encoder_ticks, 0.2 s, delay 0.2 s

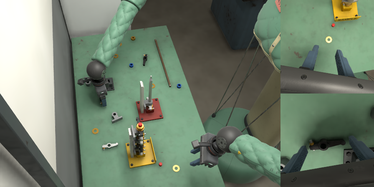R joints 73 25 -105 70 82 -64 -140, 884 -123 781, 0 0 -100, 15 -99 0, 97. L joints 93 76 -127 133 43 -48 -125, 565 349 940, 40 -15 -90, -34 -94 0, 40. Torso joints 819. Base. Camera 856 728 1981, -12 -56 -82, -98 20 0
2881,2333,859,2845,2981,1316,456,97,3106,2907,607,3561,2537,1499,628,40,819,0,0,2048

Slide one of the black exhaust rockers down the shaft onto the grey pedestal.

2876,2329,859,2837,2977,1320,454,57,3106,2907,607,3561,2537,1499,628,40,819,0,0,2048
